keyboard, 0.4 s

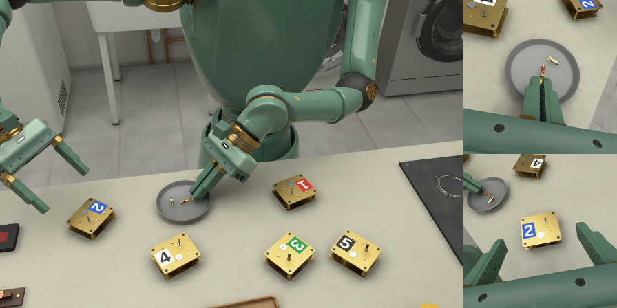R -302 600 571, 68 65 -34, -45 0 -90, 94. L -65 659 615, -63 66 -41, -54 1 84, 3. Camera 1478, 0 67 74, 100 0 0

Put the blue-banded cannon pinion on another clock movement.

R> d17 f26 s6 L> d11 r43 s1 k11 e10 l8 x3
